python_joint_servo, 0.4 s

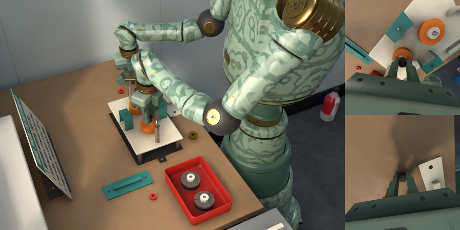R joints 19 -7 18 70 137 102 35, 428 -272 13, 0 2 -100, -99 -15 0, 21. L joints 36 10 -61 86 72 -117 58, 386 35 107, 0 0 -100, -63 -78 -1, 21. Torso joints 466. Base. Camera 440 1019 1059, -9 -72 -69, -99 13 0
right.servo_j([0.338, -0.128, 0.319, 1.224, 2.394, 1.783, 0.616])
right.gripper.move(0.021)
left.servo_j([0.623, 0.174, -1.058, 1.503, 1.260, -2.037, 1.012])
left.gripper.move(0.021)
torso.move(0.466)
base.move(0.000, 0.000, 0.000)

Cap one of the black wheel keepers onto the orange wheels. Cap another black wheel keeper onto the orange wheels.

right.servo_j([0.342, -0.127, 0.319, 1.218, 2.394, 1.784, 0.616])
right.gripper.move(0.000)
left.servo_j([0.617, 0.164, -1.064, 1.457, 1.224, -1.984, 0.969])
left.gripper.move(0.000)
